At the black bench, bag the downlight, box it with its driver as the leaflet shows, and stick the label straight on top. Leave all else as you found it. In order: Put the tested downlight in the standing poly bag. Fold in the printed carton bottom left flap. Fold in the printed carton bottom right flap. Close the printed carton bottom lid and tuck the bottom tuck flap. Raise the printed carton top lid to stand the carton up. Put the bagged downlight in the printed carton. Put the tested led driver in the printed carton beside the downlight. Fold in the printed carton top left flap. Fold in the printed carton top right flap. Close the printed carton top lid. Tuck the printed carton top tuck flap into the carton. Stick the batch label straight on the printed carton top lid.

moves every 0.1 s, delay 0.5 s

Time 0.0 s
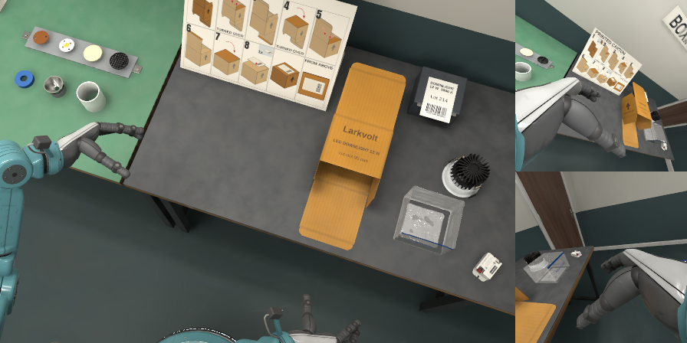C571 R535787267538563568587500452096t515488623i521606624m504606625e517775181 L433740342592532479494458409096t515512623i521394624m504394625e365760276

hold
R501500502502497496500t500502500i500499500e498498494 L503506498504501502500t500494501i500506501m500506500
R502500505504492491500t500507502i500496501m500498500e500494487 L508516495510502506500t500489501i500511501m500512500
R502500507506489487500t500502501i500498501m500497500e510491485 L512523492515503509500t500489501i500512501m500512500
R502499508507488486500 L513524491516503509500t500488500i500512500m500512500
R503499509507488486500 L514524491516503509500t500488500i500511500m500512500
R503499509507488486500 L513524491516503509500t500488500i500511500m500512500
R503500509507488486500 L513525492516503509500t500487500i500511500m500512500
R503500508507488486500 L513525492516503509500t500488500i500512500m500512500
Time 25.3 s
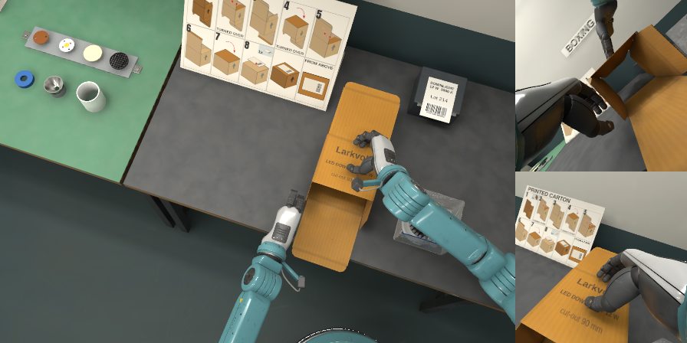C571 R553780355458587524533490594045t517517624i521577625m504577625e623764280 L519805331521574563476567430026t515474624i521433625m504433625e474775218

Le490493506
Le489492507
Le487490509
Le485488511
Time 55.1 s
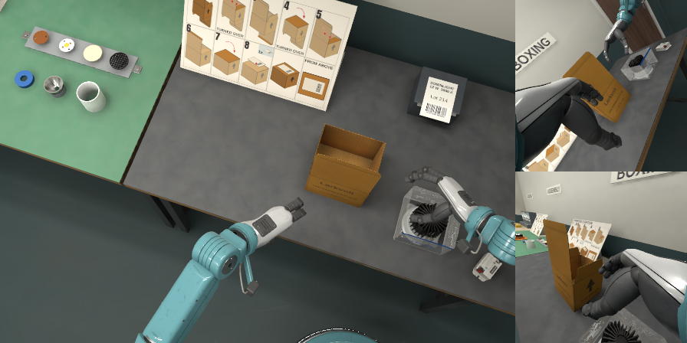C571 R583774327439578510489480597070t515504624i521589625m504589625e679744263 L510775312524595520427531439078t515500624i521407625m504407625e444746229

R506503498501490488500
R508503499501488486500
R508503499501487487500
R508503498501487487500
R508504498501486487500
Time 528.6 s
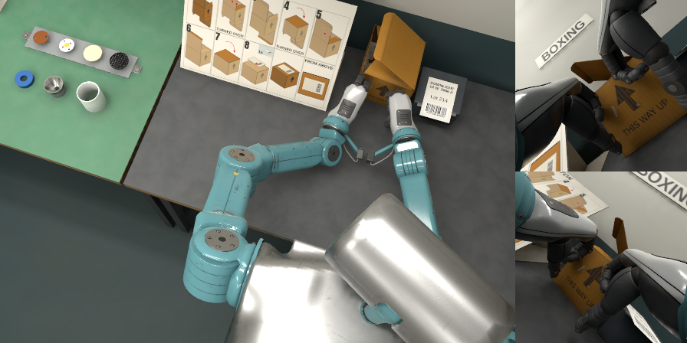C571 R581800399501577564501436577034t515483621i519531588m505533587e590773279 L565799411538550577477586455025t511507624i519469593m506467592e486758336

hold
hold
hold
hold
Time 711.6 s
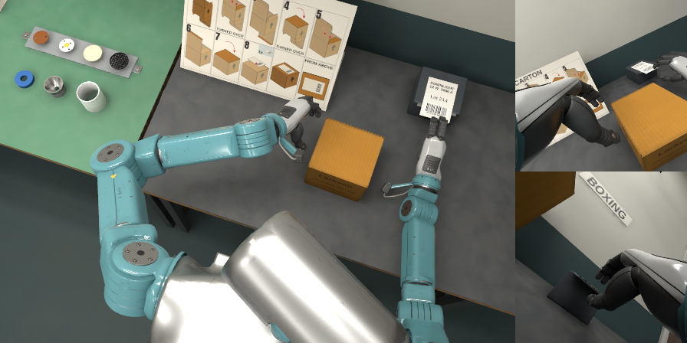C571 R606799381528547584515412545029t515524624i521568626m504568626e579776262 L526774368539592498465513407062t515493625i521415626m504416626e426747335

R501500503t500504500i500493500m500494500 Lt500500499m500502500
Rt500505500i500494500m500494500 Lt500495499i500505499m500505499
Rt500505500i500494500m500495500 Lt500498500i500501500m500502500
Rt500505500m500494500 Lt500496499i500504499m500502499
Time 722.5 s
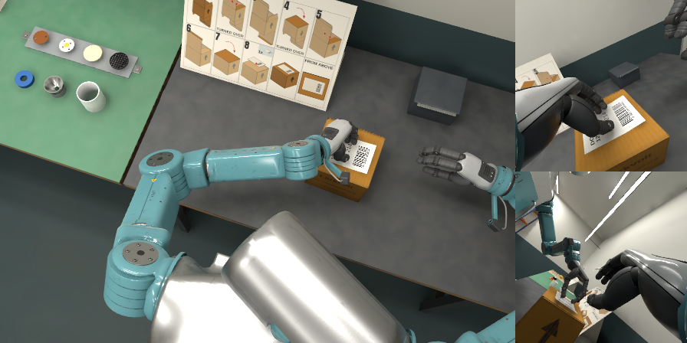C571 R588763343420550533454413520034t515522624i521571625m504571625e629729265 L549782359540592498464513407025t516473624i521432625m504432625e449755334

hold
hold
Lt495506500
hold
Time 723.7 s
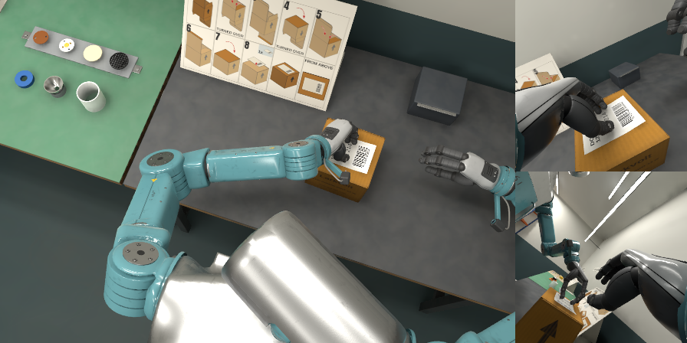C571 R589763343420550533454413520034t515522624i521571625m504571625e629729265 L549782360540592498464513407026t515474624i521432625m504432625e449755334

L522499491t504495499
L516504493
L509508496t502498500
L504509498
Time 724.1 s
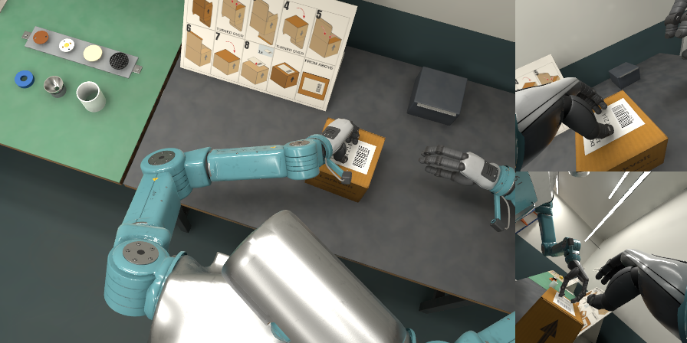C571 R589763343420550532454413520034t515522624i521571625m504571625e629729265 L551780358539592498465513407032t511479625i521432625m504432625e452755334

L501507500
hold
L500502500
L499491500e500495506
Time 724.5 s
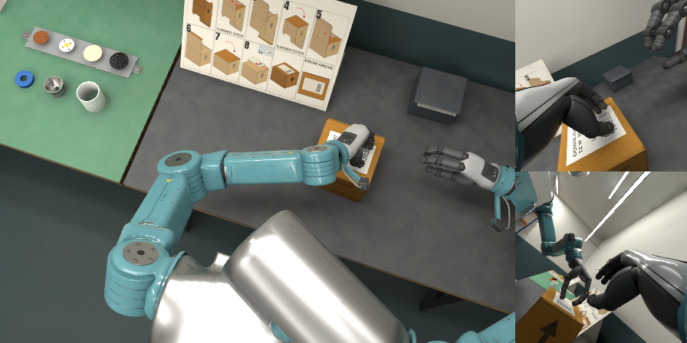C571 R589763343420550533454413520034t515522624i521571625m504571625e629729265 L559781355539592497464513408027t515474624i521432625m504432625e459756332

L495479500501500500500e498491509
L481473499504502501500e485491510
L466475497506503502500e471492509
L456477497507504502500e461492508
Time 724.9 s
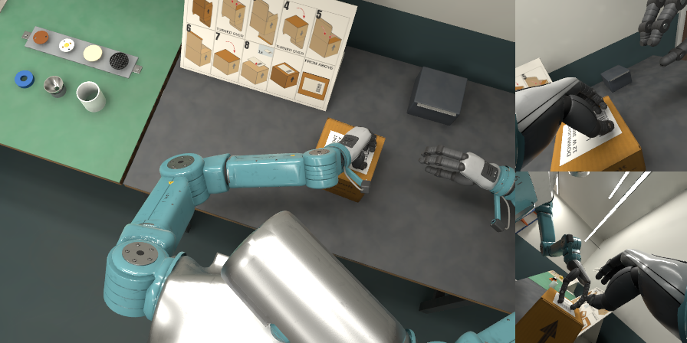C571 R588763343420550533454413520034t515522624i521571625m504571625e629729265 L559782355539592497464513408026t516473624i521432625m504432625e459756332

L452478497507504503500e456490506
L450479496507504504500e454488504
L451480496507504503500e454486501
L457483497506504503500e459486499
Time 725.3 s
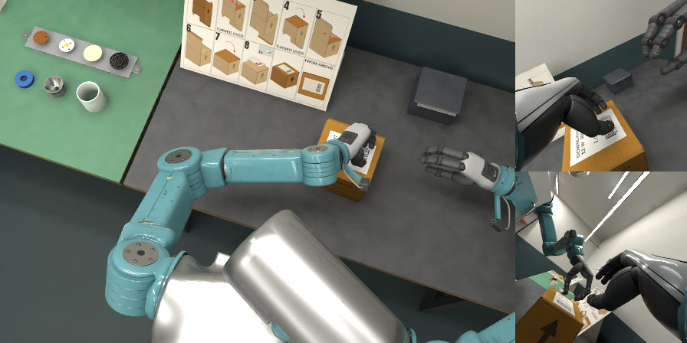C571 R589763343420550533455413520034t515522624i521571625m504571625e630729264 L556775355539592499463515408026t516474625i521432625m504432625e457753335

L466486497505503503500e466487498
L475489498504502502500e475489498
L482492498503502501500
L489496499
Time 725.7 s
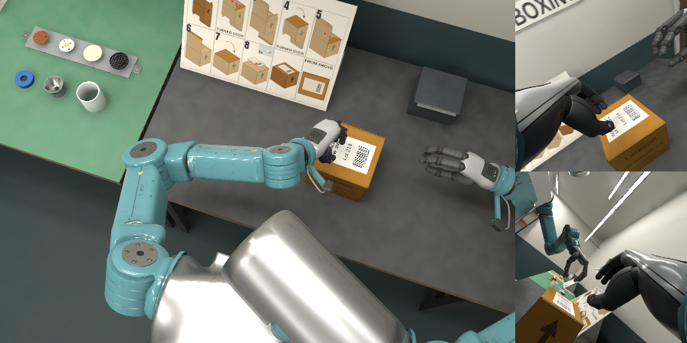C571 R589763343420550533454413520034t515522624i521571625m504571625e629729264 L534765353535593508456524413026t515474625i521432625m504432625e434748337

L494498500
hold
hold
hold
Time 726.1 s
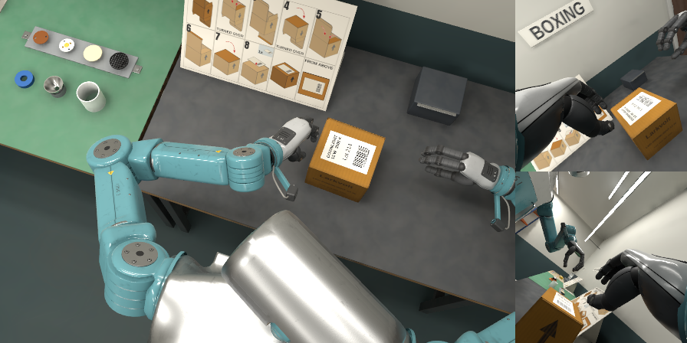C571 R589763343420550533454413520034t515522624i521571625m504571625e629729264 L520759352533593514452529417026t515474625i521432625m504432625e422743336

hold
hold
hold
hold
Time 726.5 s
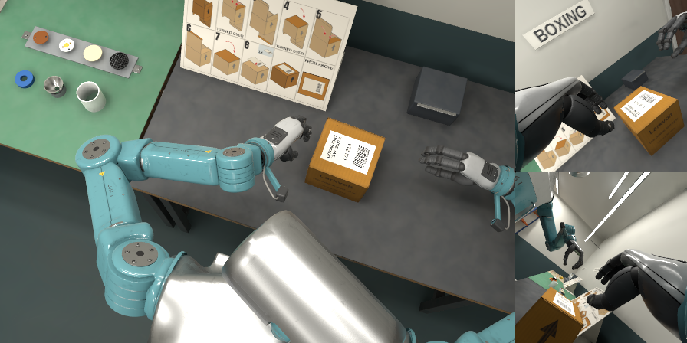C571 R589763343420550533454413520034t515522624i521571625m504571625e629729264 L518758352533593514452529418026t515474625i521432625m504432625e421743336

hold
hold
hold
hold
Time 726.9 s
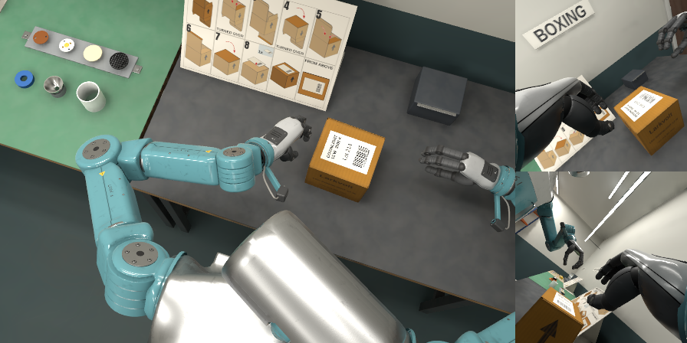C571 R589763343420550533454413520034t515522624i521571625m504571625e629729264 L518758352533593514452529417026t515474625i521432625m504432625e421743336

hold
hold
hold
hold
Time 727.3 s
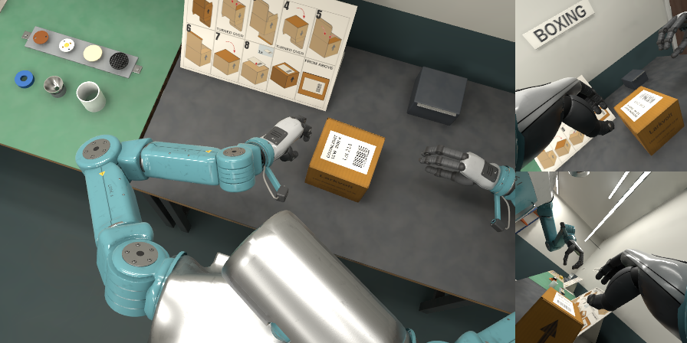C571 R589763343420550533454413520034t515522624i521571625m504571625e629729264 L518758352533593514452529417026t515474625i521432625m504432625e421743336

hold
hold
hold
hold
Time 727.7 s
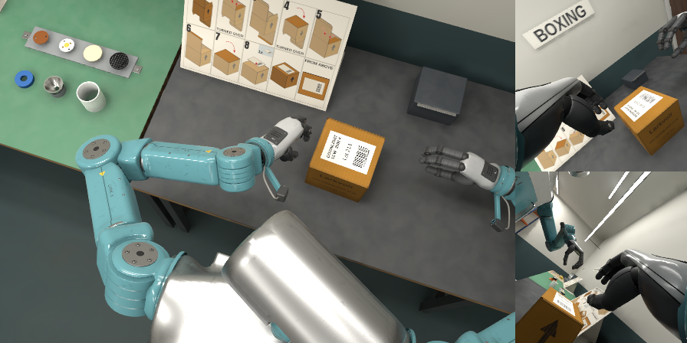C571 R589763343420550533454413520034t515522624i521571625m504571625e629729264 L518758352533593514452529417026t515474625i521432625m504432625e421743336

hold
hold
hold
hold
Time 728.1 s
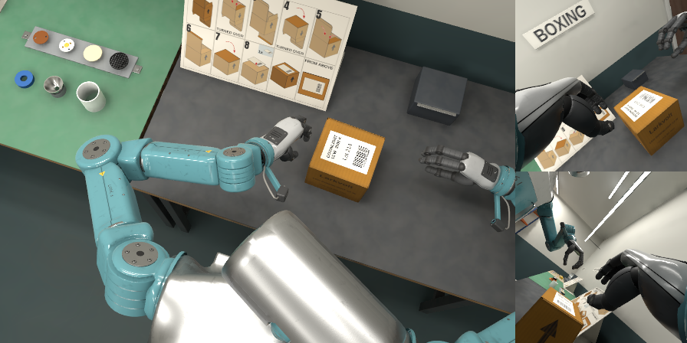C571 R589763343420550533454413520034t515522624i521571625m504571625e629729264 L518758352533593514452529417026t515474625i521432625m504432625e421743336

hold
hold
hold
hold
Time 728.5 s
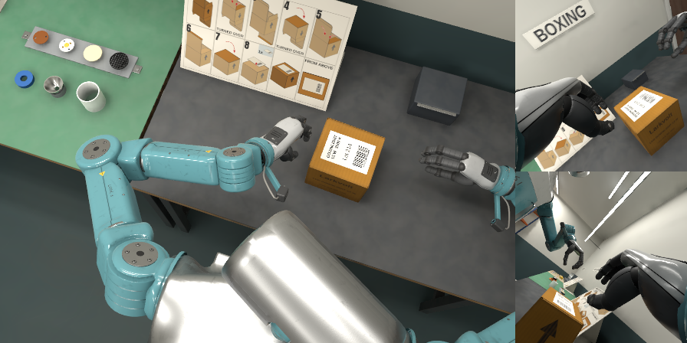C571 R589763343420550533454413520034t515522624i521571625m504571625e629729264 L518758352533593514452529417026t515474625i521432625m504432625e421743336

hold
hold
hold
hold
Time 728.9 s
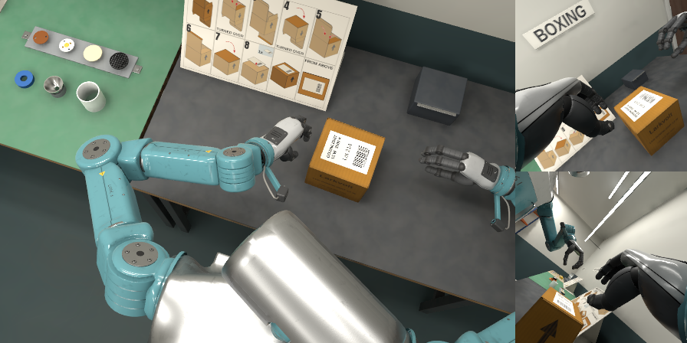C571 R589763343420550533454413520034t515522624i521571625m504571625e629729264 L518758352533593514452529417026t515474625i521432625m504432625e421743336

hold
hold
hold
hold
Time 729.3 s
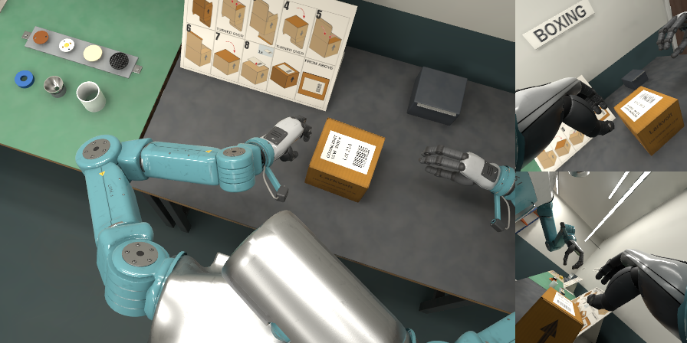C571 R589763343420550533454413520034t515522624i521571625m504571625e629729264 L518758352533593514452529417026t515474625i521432625m504432625e421743336

hold
hold
hold
hold
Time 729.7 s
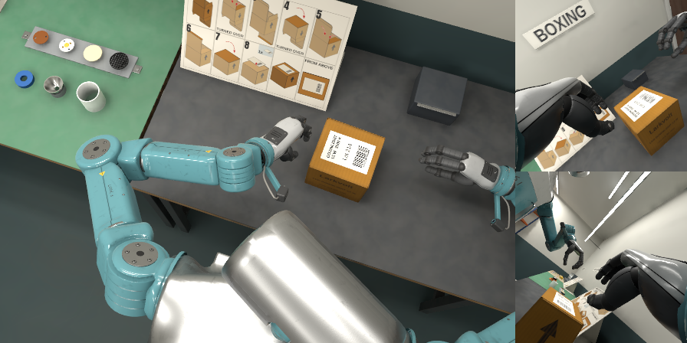C571 R589763343420550533454413520034t515522624i521571625m504571625e629729264 L518758352533593514452529417026t515474625i521432625m504432625e421743336

hold
hold
hold
hold
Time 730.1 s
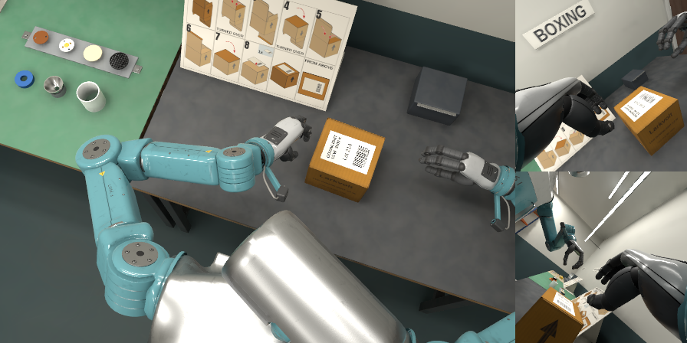C571 R589763343420550533454413520034t515522624i521571625m504571625e629729264 L518758352533593514452529417026t515474625i521432625m504432625e421743336

hold
hold
hold
hold
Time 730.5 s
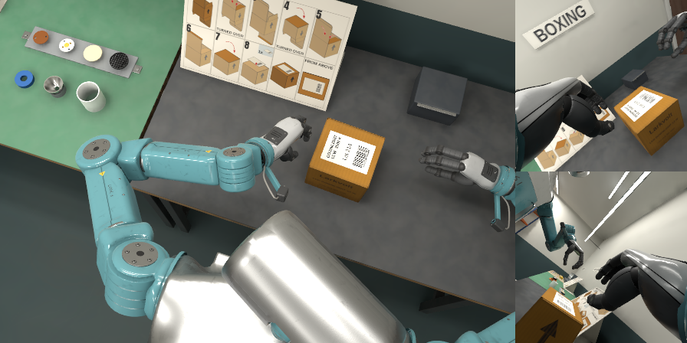C571 R589763343420550533454413520034t515522624i521571625m504571625e629729264 L518758352533593514452529417026t515474625i521432625m504432625e421743336

hold
hold
hold
hold
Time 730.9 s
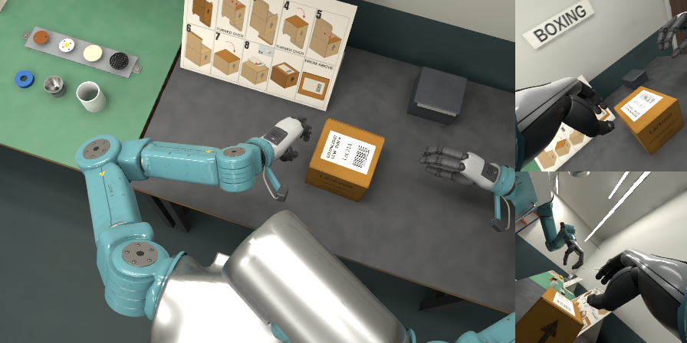C571 R589763343420550533454413520034t515522624i521571625m504571625e629729264 L518758352533593514452529417026t515474625i521432625m504432625e421743336

hold
hold
hold
hold
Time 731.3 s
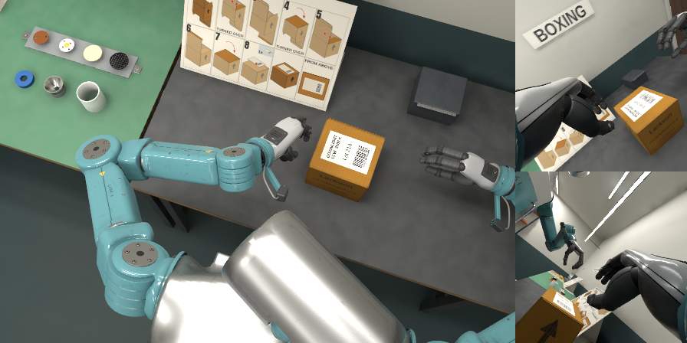C571 R589763343420550533454413520034t515522624i521571625m504571625e629729264 L518758352533593514452529417026t515474625i521432625m504432625e421743336

hold
hold
hold
hold
hold
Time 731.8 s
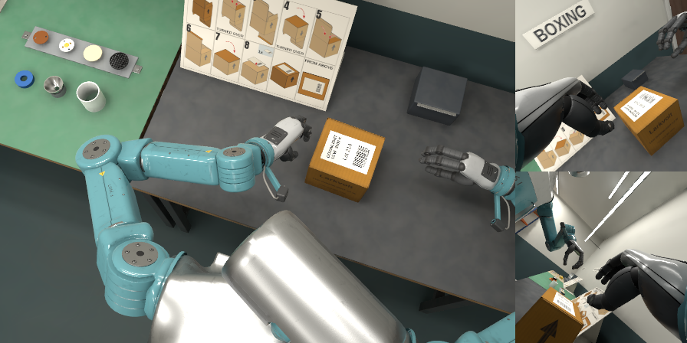C571 R589763343420550533454413520034t515522624i521571625m504571625e629729264 L518758352533593514452529417026t515474625i521432625m504432625e421743336

hold
hold
hold
hold
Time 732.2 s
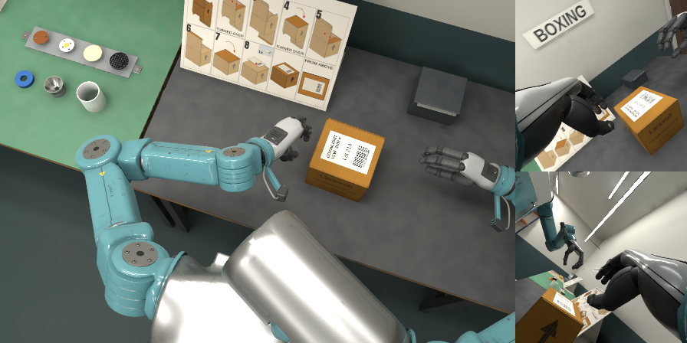C571 R589763343420550533454413520034t515522624i521571625m504571625e629729264 L518758352533593514452529417026t515474625i521432625m504432625e421743336

hold
hold
hold
hold
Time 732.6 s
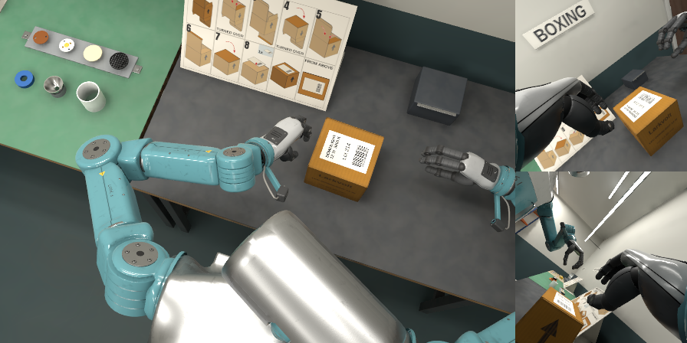C571 R589763343420550533454413520034t515522624i521571625m504571625e629729264 L518758352533593514452529417026t515474625i521432625m504432625e421743336

hold
hold
hold
hold
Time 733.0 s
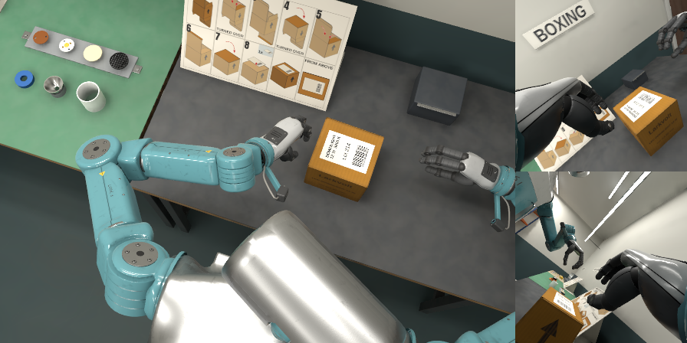C571 R589763343420550533454413520034t515522624i521571625m504571625e629729264 L518758352533593514452529417026t515474625i521432625m504432625e421743336

hold
hold
hold
hold
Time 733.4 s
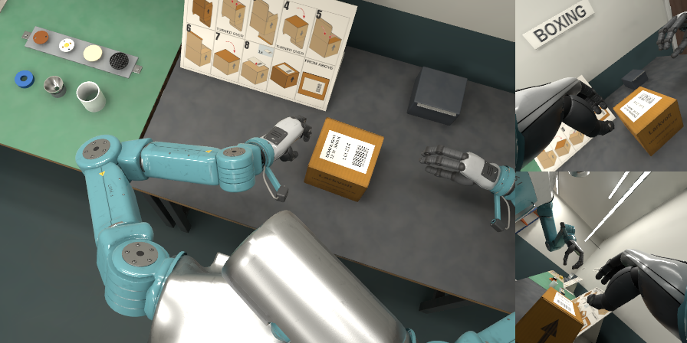C571 R589763343420550533454413520034t515522624i521571625m504571625e629729264 L518758352533593514452529417026t515474625i521432625m504432625e421743336

hold
hold
hold
hold
hold
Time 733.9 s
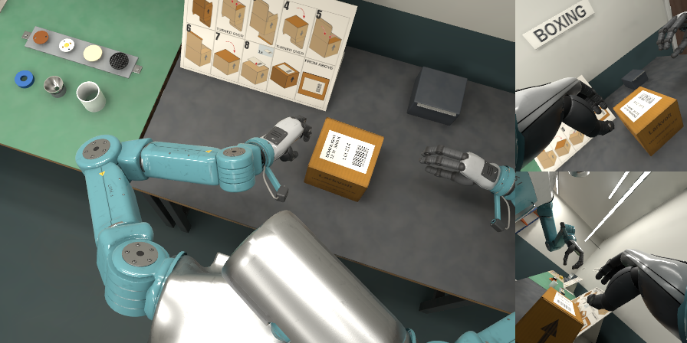C571 R589763343420550533454413520034t515522624i521571625m504571625e629729264 L518758352533593514452529417026t515474625i521432625m504432625e421743336

hold
hold
hold
hold
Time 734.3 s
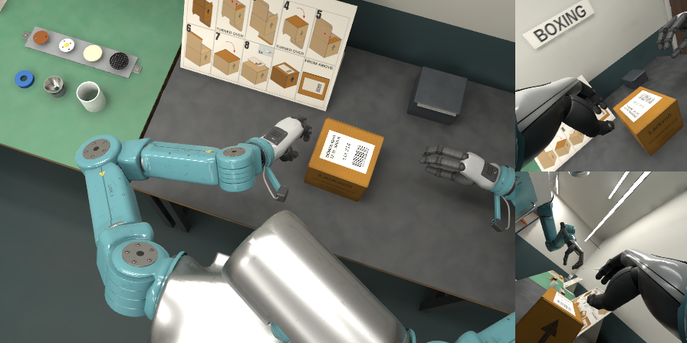C571 R589763343420550533454413520034t515522624i521571625m504571625e629729264 L518758352533593514452529417026t515474625i521432625m504432625e421743336

hold
hold
hold
hold
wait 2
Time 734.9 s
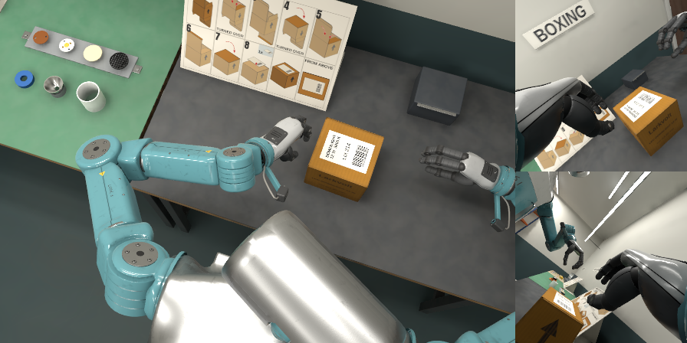C571 R589763343420550533454413520034t515522624i521571625m504571625e629729264 L518758352533593514452529417026t515474625i521432625m504432625e421743336

hold
hold
hold
hold
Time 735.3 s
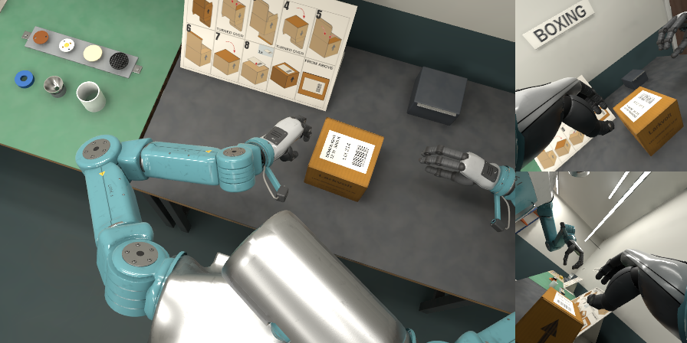C571 R589763343420550533454413520034t515522624i521571625m504571625e629729264 L518758352533593514452529417026t515474625i521432625m504432625e421743336

hold
hold
hold
hold
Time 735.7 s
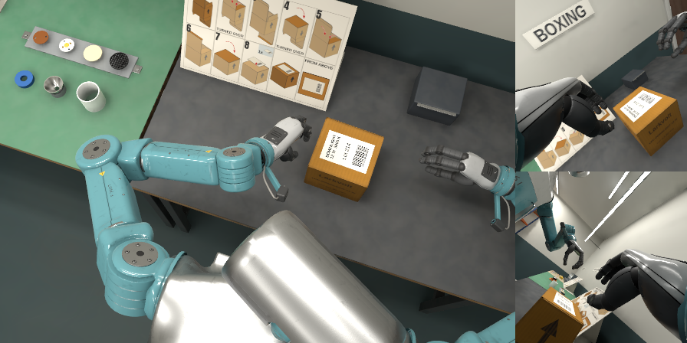C571 R589763343420550533454413520034t515522624i521571625m504571625e629729264 L518758352533593514452529417026t515474625i521432625m504432625e421743336

hold
hold
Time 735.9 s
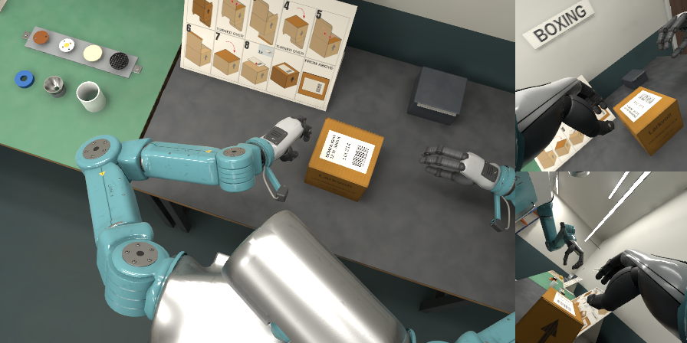C571 R589763343420550533454413520034t515522624i521571625m504571625e629729264 L518758352533593514452529417026t515474625i521432625m504432625e421743336

hold
hold
hold
hold
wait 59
done
